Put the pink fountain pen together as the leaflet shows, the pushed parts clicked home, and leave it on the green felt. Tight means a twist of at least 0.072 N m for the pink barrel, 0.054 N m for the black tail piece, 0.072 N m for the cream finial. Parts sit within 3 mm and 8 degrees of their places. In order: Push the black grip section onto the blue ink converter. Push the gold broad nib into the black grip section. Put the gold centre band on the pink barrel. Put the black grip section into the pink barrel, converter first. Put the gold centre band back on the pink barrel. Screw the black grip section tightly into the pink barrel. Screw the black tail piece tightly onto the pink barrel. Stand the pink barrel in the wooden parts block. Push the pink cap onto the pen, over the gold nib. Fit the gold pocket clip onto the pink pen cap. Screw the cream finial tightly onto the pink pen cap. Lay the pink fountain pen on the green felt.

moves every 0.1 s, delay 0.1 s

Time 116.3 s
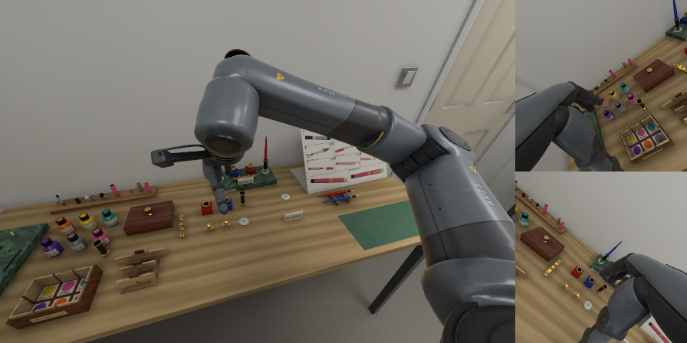C536 R479575334500600500468501595096t517487622i529606624m506607625r482607621e573547324 L374570295500600500532500405096t517513622i529394623m506393625r482393621e377581203 E481535

hold
E510506
E535522
E568543
E598562
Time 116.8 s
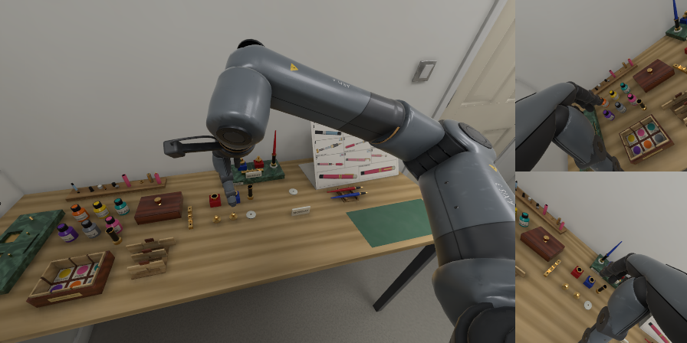C539 R487574336500600500476501597096t517487622i529606624m506607625r482607621e580546318 L379569305500600500524500403096t517513622i529394623m506393625r482393621e376580214 E486538

E614572
E610570
E587555
E553534
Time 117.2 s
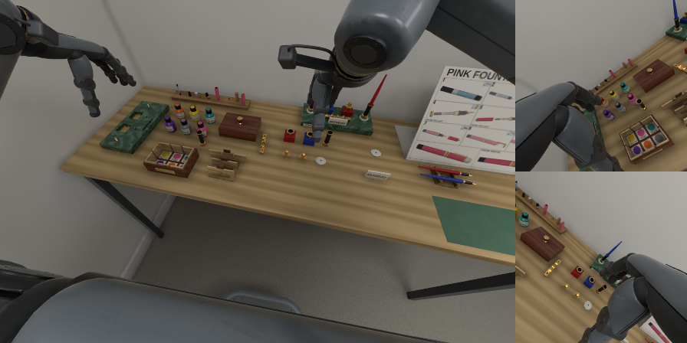C555 R536568333500600499522501598096t517487622i529606624m506607625r482607621e611540276 L426563354500600500478500402096t517513622i529394623m506393625r482393621e382574274 E512555

hold
hold
hold
hold
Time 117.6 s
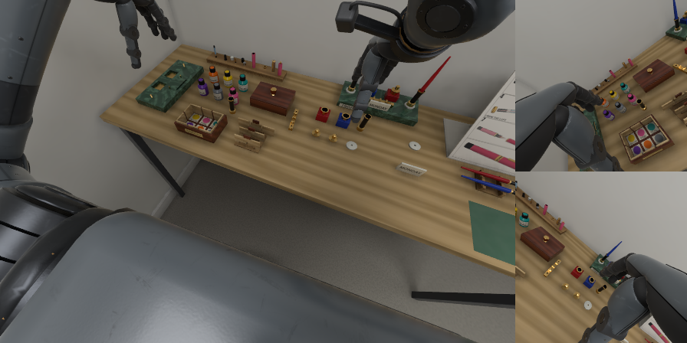C560 R549566329500600499534501594096t517487622i529606624m506607625r482607621e616539262 L443562364500600500466500406096t517513622i529394623m506393625r482393621e388573290 E520560

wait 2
R500499500 L500499500
R500496500e500497500 L500496500e500497500
R500491500e500491500 L500491500e500491500
R500486500e500485500 L500485500e500485499
R500481499e500480500 L500480499e500480499
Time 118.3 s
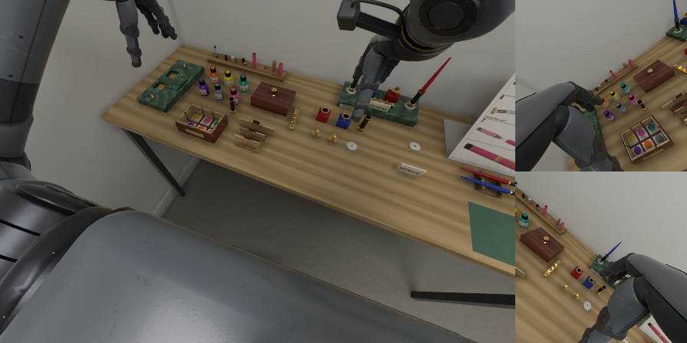C560 R549566329500600499534501594096t517487622i529606624m506607625r482607621e616538262 L443562364500600500466500406096t517513622i529394623m506393625r482393621e388573290 E520560

R500476499e500477500 L500476499e500477500
R500472500e499475500 L500472500e500474502
R500473500e499475500 L500473500e500475502
R500477500e500478500 L500477500e500478501
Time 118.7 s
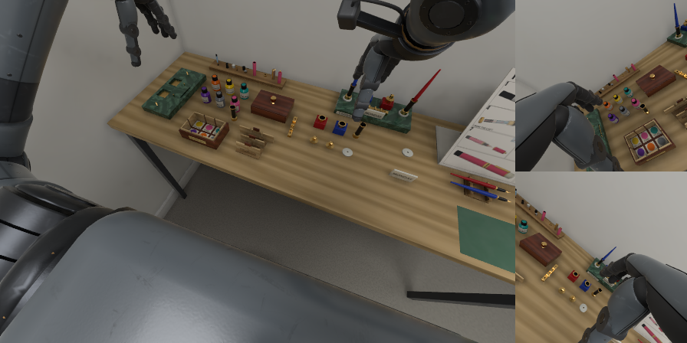C560 R549565329500600500535500594096t517487622i529606624m506607625r482607621e616538262 L443561364500600500466500406096t517513622i529394623m506393625r482393621e388572291 E520560

R500479500e500480500 L500480500e500480500
R500480500e500480500 L500481500e500480499
R500479499e500479500 L501479500e500479500
R500478499e500479500 L501478499e500479500
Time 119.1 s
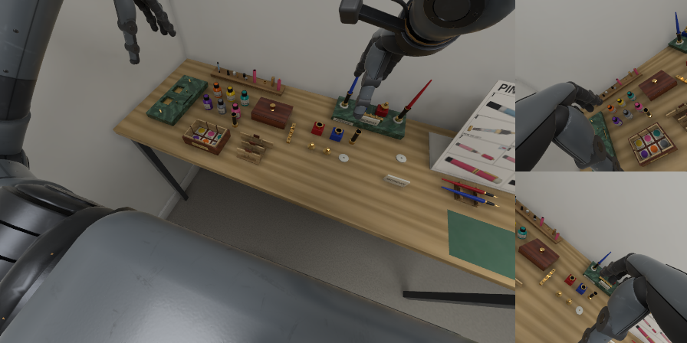C560 R549565329500600499535501594096t517487622i529606624m506607625r482607621e616538262 L443560364500600500466500406096t517513622i529394623m506393625r482393621e388572291 E520560

R500479500e500479500 L500479499e500479500
R500480500e500479500 L500480500e500480500
R500481500e500480500 L500481500e500480500
R500482500e500481500 L500481500e500481499
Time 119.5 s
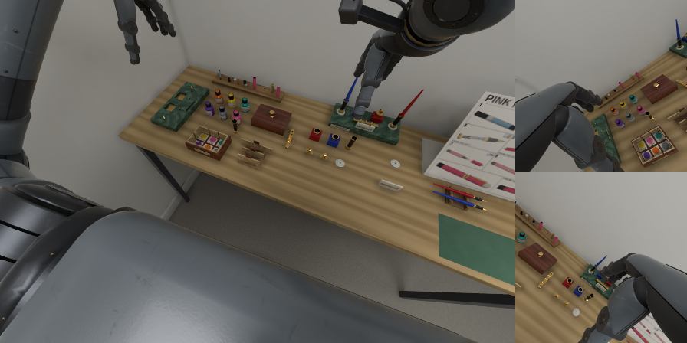C560 R549565329500600499535501594096t517487622i529606624m506607625r482607621e616538262 L443560364500600500466500406096t517513622i529394623m506393625r482393621e388572291 E520560

R500479500e500480500 L500479500e500479500
R500478500e500479500 L500479500e500479500
R500480500e500479500 L500480500e500480500
R500484500e501481499 L500483500e500482498
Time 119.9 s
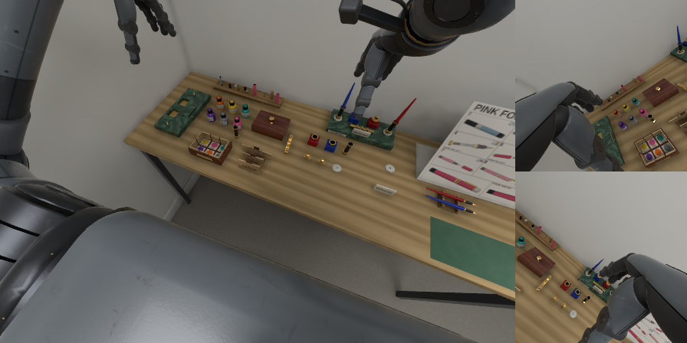C560 R549565329500600500535500594096t517487622i529606624m506607625r482607621e616538262 L443560364500600500466500406096t517513622i529394623m506393625r482393621e388572291 E520560

R500488500e501485499 L500488500e500486497
R500494500
hold
L500499500
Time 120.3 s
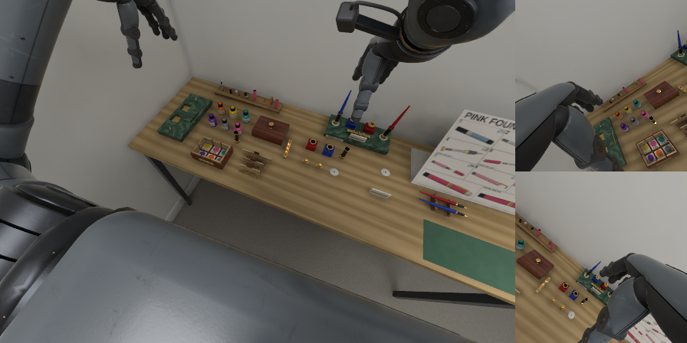C560 R549567329500600500535500594096t517487622i529606624m506607625r482607621e616539262 L443562364501600500466500406096t517513622i529394623m506393625r482393621e388573290 E520560

hold
hold
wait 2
Rr501487501
Rr503461495
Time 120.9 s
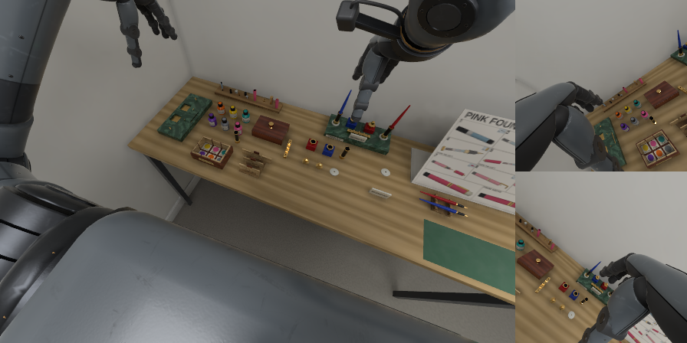C560 R549566329500600499535501594096t517487622i529606624m506607625r482607621e616539262 L443562364501600500466500406096t517513622i529394623m506393625r482393621e388573290 E520560

Rr505439469
Rr504447452
Rr502472452
hold
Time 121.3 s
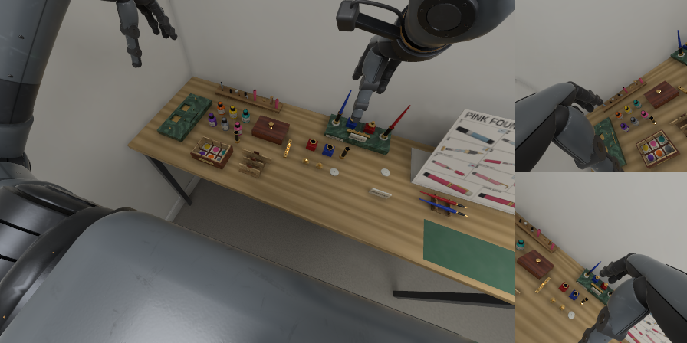C560 R549566329500600499535501594096t517487622i529606623m506607625r487547595e616539262 L443562364500600500466500406096t517513622i529394623m506393625r482393621e388573290 E520560

Rr500500490
Rr500500497
Lm500503500
Lm500519498r501513502
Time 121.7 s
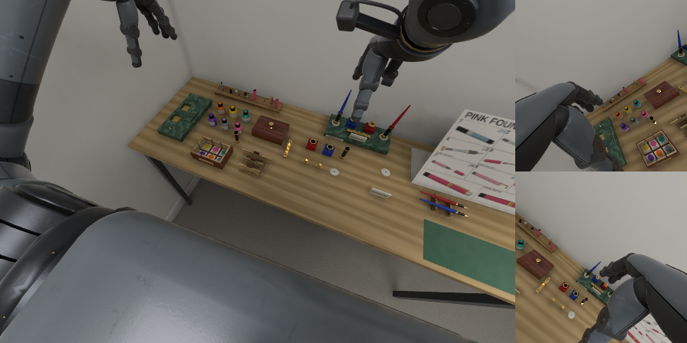C560 R549566329500600499535501594096t517487622i529606624m506607625r487540568e616539262 L443562364500600500466500406096t517513622i529394623m506393625r482393621e388573290 E520560

Lm500547484r504545493
Li500501500m500557461r505561469
Lm500543455r504551451
Lm500519466r501525453
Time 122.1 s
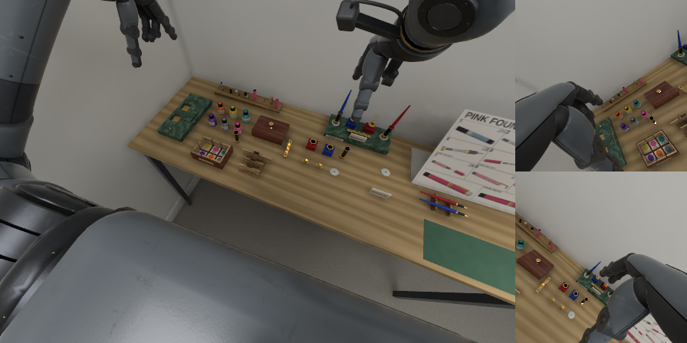C560 R549566329500600499535501594096t517487622i529606624m506607625r487540567e616539262 L443562364500600500466500406075t517513622i529395624m506447600r487447605e388573290 E520560

hold
Lm500501495r500501490
Lm500500498r500500497
R499500499500500501500
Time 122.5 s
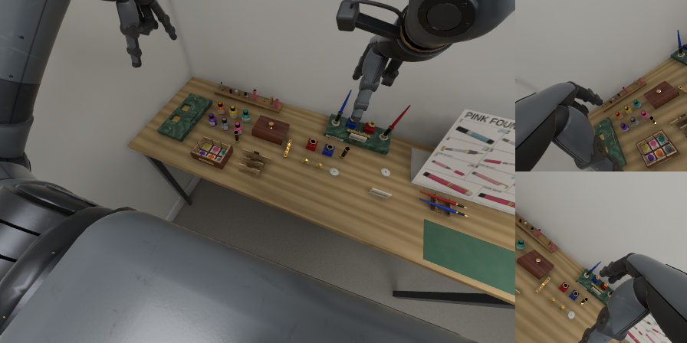C560 R549566329500600499535501594096t517487622i529606623m506607625r487540567e616539262 L443562364500600500466500406071t517513622i529395624m506457576r487460568e388573290 E520560

R496502498499500503500
R490505498498500508500
R483507496497501513500e502507499
R476509494496502519500e501509499
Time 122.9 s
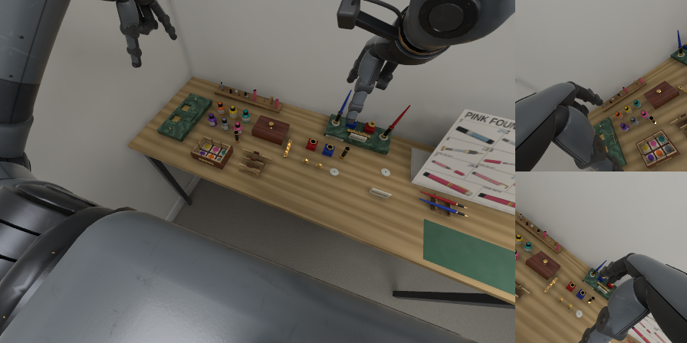C560 R546568328491600497535505594096t517487622i529606623m506607625r487540567e616540262 L443562364501600500466500406071t517513622i529395624m506456575r487460567e389573290 E520560

R470509492494503524500e502513498
R464506490492504529500e502519499
R461500488489506534500e501520498
R459494487485509539500e503524495
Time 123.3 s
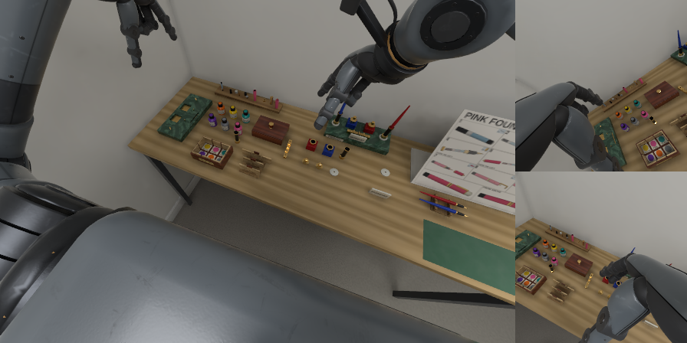C560 R530571324454588489533528590096t517487622i529606623m506607625r487540567e617546262 L443562364501600500466500406071t517513622i529395623m506456575r487460567e388573290 E520560

R459486488481512544500e502527494
R462475492476515548500e501529493
R471465497471518551500e501531490
R482457505465521554500e501533487
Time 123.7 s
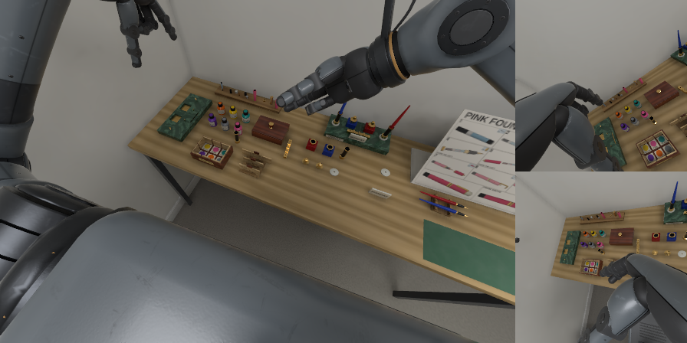C560 R511561319408535484516571568096t517487622i529606623m506607625r487540567e617557260 L443562364501600500466500406071t517513622i529395623m506456575r487460567e388573290 E520560

R497453516459523556500e500534485
R515453528454523559500e498537482
R531461538449523561500e495539481
R541475544447520560500e492538483
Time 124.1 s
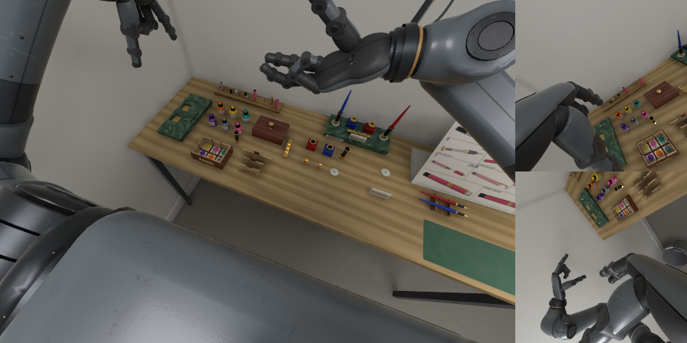C560 R513538329415454524457589516096t517487622i529606623m506607625r487540567e617571254 L443562364501600500466500406071t517513622i529395623m506456575r487460567e389573290 E520560

R541491544447517560500e488538486
R532506539450514557500
R521519533452510553500
R511529527454508551500
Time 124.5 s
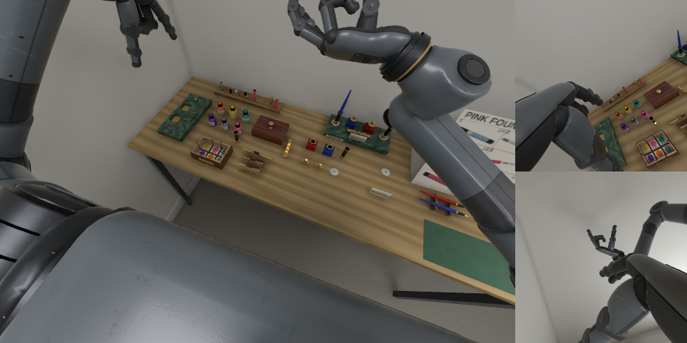C560 R530535349476448582403522486096t517487622i529606623m506607625r487540567e612586248 L443562364500600500466500406071t517513622i529395623m506456575r487460567e388573290 E520560

R502540520454506549500
R496549514453505546500
R493555508454506543500
R493559502456508539500
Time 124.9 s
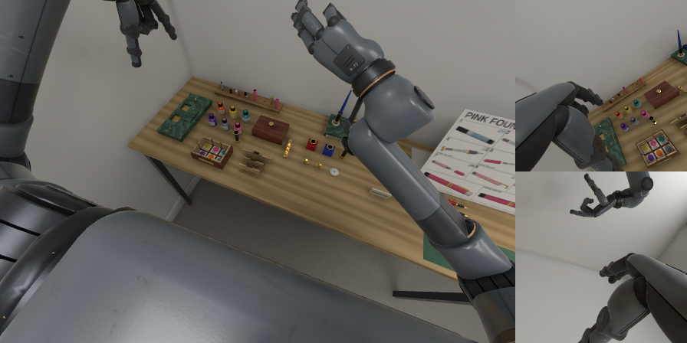C560 R533556358503510599415448507096t517487622i529606623m506607625r487540567e602599247 L443562364500600500466500406071t517513622i529395623m506456575r487460567e389573290 E520560

R497561498458511533500
R505561495462514526500e481516492
R514560493465516519500
R521558491468518514500
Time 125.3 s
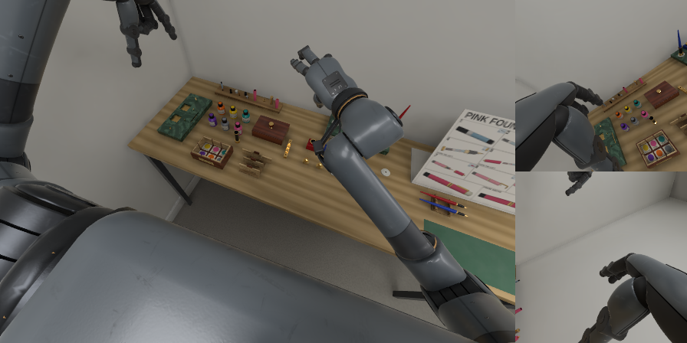C560 R533585357501566575451435558096t517487622i529606623m506607625r487540567e592609244 L443562364501600500466500406071t517513622i529395623m506456575r487460567e389573290 E520560

R523554487471519511500
R522550483473519509500
R518544480476517507500
R515539479478516506500e492505493
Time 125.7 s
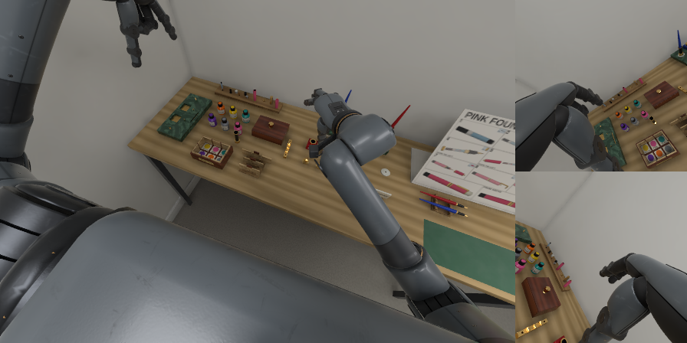C560 R543609349503592539482462591096t517487622i529606623m506607625r487540567e585614239 L443562364500600500466500406071t517513622i529395623m506456575r487460567e388573290 E520560

R514534479480514504500
R511528480483512503500
R508523481486511503500
R506517484489509502500
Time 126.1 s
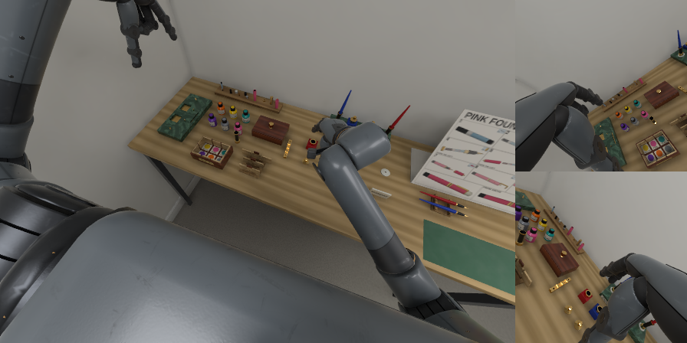C560 R548624339502599512503488599096t517487622i529606623m506607625r487540567e582616236 L443562364500600500466500406071t517513622i529395623m506456575r487460567e388573290 E520560

R504512488491506501500
R503508492494504501500
R502504496497502501500
hold
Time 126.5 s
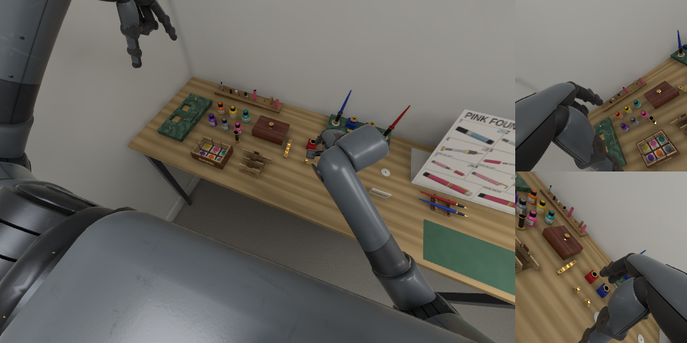C560 R550629333500600500512500599096t517487622i529606623m506607625r487540567e580617235 L443562364501600500466500406071t517513622i529395623m506456575r487460567e389573290 E520560

hold
Rt500502501i500499501m500498500 L509511498500502500500t500498500i500504501
Rt500507502i499493501m500493500 L519523495500504500500t500493502i499512502
Rt500511502i499489501m500488500 L526531494500506500500t500488502i499516499
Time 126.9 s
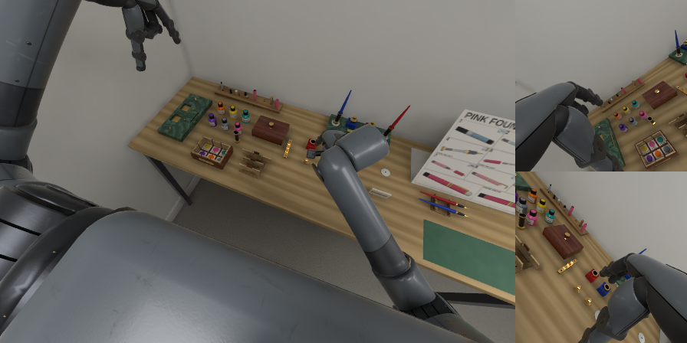C560 R550629333500600500512500599096t517488622i529605624m506606625r487540567e580618235 L446565363500600500464500407070t517513622i529397624m506456575r487460567e389574290 E520560

Rt500510501i499486501m500488500 L529534494500507500500t500486501i499514496
Rt500512500i499488500m500488500 L530536493500507500500i499511490
Rt500510500i499488500m500488500 L530537492500507500500i499511486
Rt500510500i499489500m500488500 L530536493500507499500t500497496i499511488
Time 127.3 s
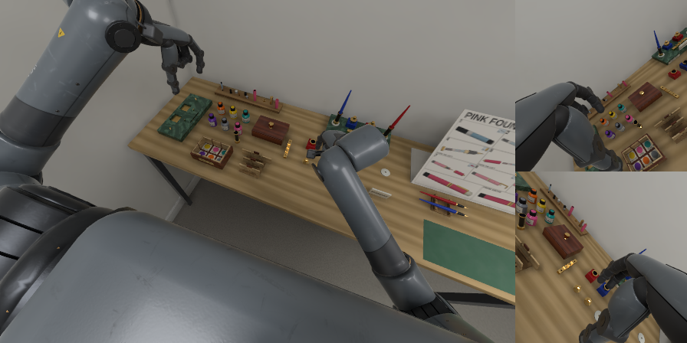C560 R550629333500600500512500599072t517502624i527589625m506591625r487540567e580618235 L458580361500600500455500411044t517497624i527416618m506456575r487460567e389579287 E520560

Rt500512500i499488500m500488500 L530536493500506499500t500493491i499511493
Rt500511500i499488500m500488500 L530536493500506500500t500488485i499510498
Rt500510500i499488500m500488500 L530535493500507500500t500490487i499512500
R500500500t500509500i499494500m500490500 L530536494500507499500t500491491i499512500
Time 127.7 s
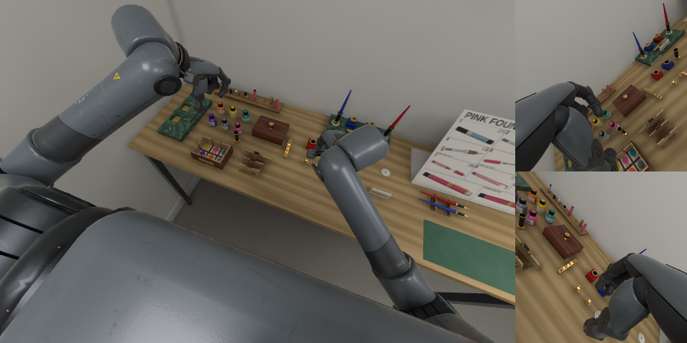C560 R550629333500600500512500599045t517515624i526575625m506577625r487540567e580618235 L472596358499600500446500416028t517487613i526430609m506456575r487460567e391582287 E520560

Rt500509500i500495500m500495500 L530536494500507499500t500491497i500505500
Rt500502499i500497499m500498499r500500499 L530536493500507500500t500490499i500504500
Rt501517496i499489498m500491497r500500497 L530536493500507500500t500489500
Rt500503500i500499500m500499500r500500499 L530536494500507499500t500490500
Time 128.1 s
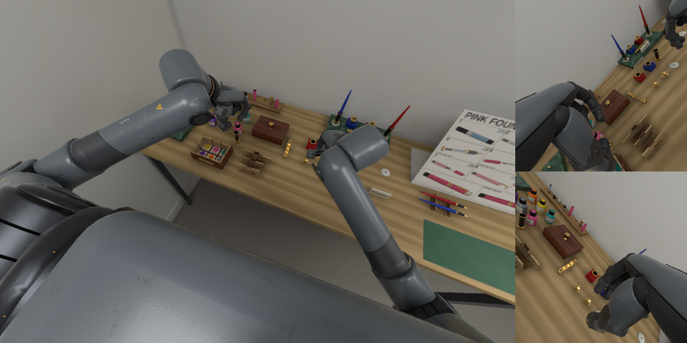C560 R550629333500600500512500599030t517522624i525568624m506569624r487540567e580618235 L485613355499600500437499422013t517477608i525438609m506456575r487460567e395587289 E520560

Rt501512498i500495499m500495499r500500499 L529534494500506499500t500499499i500503499r500500499
Rt499495502i500505501m500503502r500500502 L525529494501505500500t501494496i499511494m500500498r500500497
Rm500502501r500500501 L519522495501504500500t500500499i500501500m500500499r500500499
Rt499494501 L510513497500503499500t500498500i500497501m500500501r500500501
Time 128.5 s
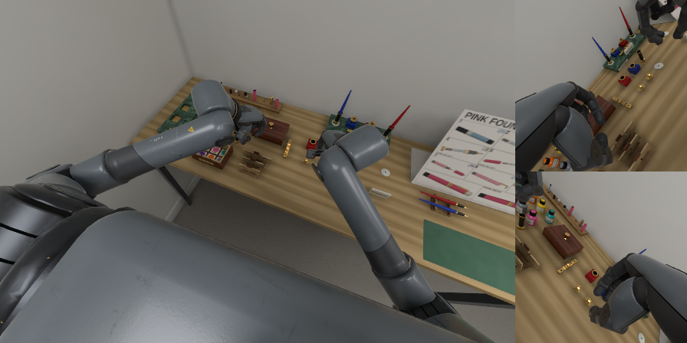C560 R549629333500600500512500599019t517530623i525565624m506566624r487540566e580618235 L497626352499600500430500428002t518469606i525445606m506456574r487460566e402594291 E520560

Lt499501501i500495502m500500501r500500501
L499500500500500500500t499498501i500497501r500500501
Lt500498501
hold
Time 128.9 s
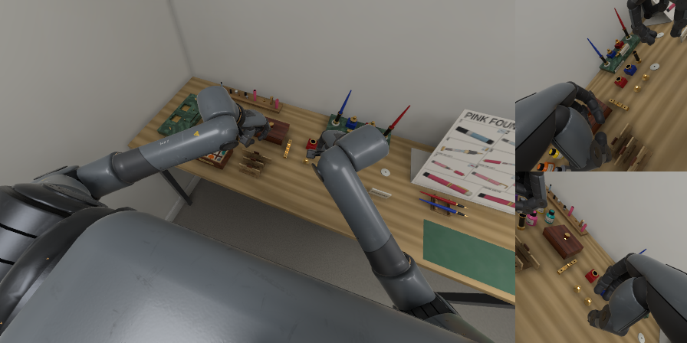C560 R550629333500600500512500599026t517526623i525568625m506568625r487540567e580618235 L499629352500600500429500429004t517469607i525441608m506456575r487460567e403595291 E520560

hold
Le508514492
Le517526485
Le522530482
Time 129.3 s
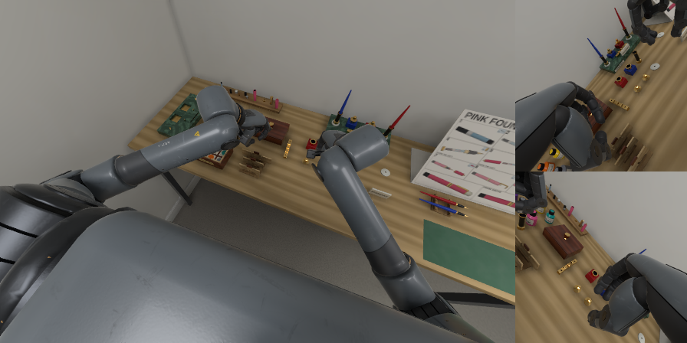C560 R550629333500600500512500599026t517526623i525568625m506568625r487540567e580617235 L499628352500600500429500429003t517467608i525440609m506456575r487460567e404597290 E520560

Le524528482
L500500501e526525482
L500499501e528523482
Le530522482
